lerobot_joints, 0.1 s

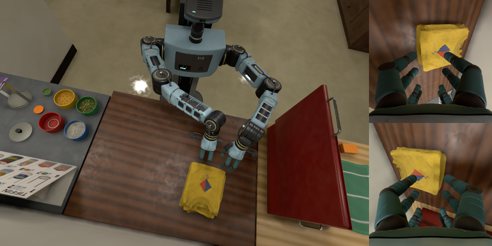R joints 104 -12 -87 40 79 -85 -116, 624 70 965, 42 0 -91, -89 22 -41, 50, tips 19 -33 131, 19 33 131, -19 33 131, -19 -33 131. L joints 101 33 -84 68 -89 79 20, 650 171 965, 37 -20 -91, 89 -22 41, 50, tips 19 33 131, 19 -33 131, -19 -33 131, -19 34 131. Torso joints 556. Base. Camera 802 -108 1783, -38 9 -92, -2 99 10
{"right_j1.pos": 103.6, "right_j2.pos": -11.9, "right_j3.pos": -86.7, "right_j4.pos": 39.7, "right_j5.pos": 78.6, "right_j6.pos": -84.7, "right_j7.pos": -115.5, "right_grip.pos": 45, "right_thumb_x.pos": 18.7, "right_thumb_y.pos": -33.4, "right_thumb_z.pos": 131.1, "right_index_x.pos": 18.6, "right_index_y.pos": 33.0, "right_index_z.pos": 131.3, "right_middle_x.pos": -18.6, "right_middle_y.pos": 33.2, "right_middle_z.pos": 131.3, "right_ring_x.pos": -18.6, "right_ring_y.pos": -32.8, "right_ring_z.pos": 131.4, "left_j1.pos": 100.6, "left_j2.pos": 33.3, "left_j3.pos": -84.3, "left_j4.pos": 68.1, "left_j5.pos": -88.9, "left_j6.pos": 79.2, "left_j7.pos": 20.3, "left_grip.pos": 45, "left_thumb_x.pos": 18.6, "left_thumb_y.pos": 32.9, "left_thumb_z.pos": 131.0, "left_index_x.pos": 18.6, "left_index_y.pos": -33.1, "left_index_z.pos": 131.1, "left_middle_x.pos": -18.6, "left_middle_y.pos": -33.4, "left_middle_z.pos": 131.0, "left_ring_x.pos": -18.6, "left_ring_y.pos": 33.6, "left_ring_z.pos": 131.0, "t1.pos": 556.4, "forward.pos": 0.0, "left.pos": 0.0, "turn_left.pos": 0.0}

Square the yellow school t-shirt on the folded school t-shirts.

{"right_j1.pos": 106.1, "right_j2.pos": -16.5, "right_j3.pos": -84.2, "right_j4.pos": 29.7, "right_j5.pos": 80.5, "right_j6.pos": -87.7, "right_j7.pos": -121.1, "right_grip.pos": 45, "right_thumb_x.pos": 18.7, "right_thumb_y.pos": -33.3, "right_thumb_z.pos": 131.1, "right_index_x.pos": 18.6, "right_index_y.pos": 32.9, "right_index_z.pos": 131.4, "right_middle_x.pos": -18.6, "right_middle_y.pos": 33.2, "right_middle_z.pos": 130.6, "right_ring_x.pos": -18.6, "right_ring_y.pos": -32.7, "right_ring_z.pos": 131.5, "left_j1.pos": 103.1, "left_j2.pos": 30.8, "left_j3.pos": -83.6, "left_j4.pos": 63.5, "left_j5.pos": -87.2, "left_j6.pos": 83.7, "left_j7.pos": 18.6, "left_grip.pos": 45, "left_thumb_x.pos": 18.6, "left_thumb_y.pos": 32.7, "left_thumb_z.pos": 131.0, "left_index_x.pos": 18.6, "left_index_y.pos": -33.4, "left_index_z.pos": 131.1, "left_middle_x.pos": -18.6, "left_middle_y.pos": -33.3, "left_middle_z.pos": 131.1, "left_ring_x.pos": -18.6, "left_ring_y.pos": 33.9, "left_ring_z.pos": 131.4, "t1.pos": 556.3, "forward.pos": 0.0, "left.pos": 0.0, "turn_left.pos": 0.0}
